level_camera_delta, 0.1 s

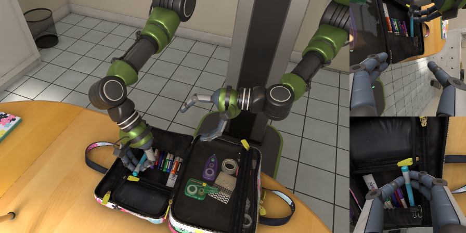R -107 665 448, -4 99 -13, -92 2 39, 9, tips 0 -14 144, 12 11 146, -12 12 146. L 57 604 555, -75 66 -4, -60 -66 45, 85, tips 0 52 146, 12 -50 147, -12 -50 147. Camera 715, 0 72 69, 100 0 0

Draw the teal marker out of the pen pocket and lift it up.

R499501498501500499501t500499500i500501500m500501500 L500500500t500500500i500500500m500500500
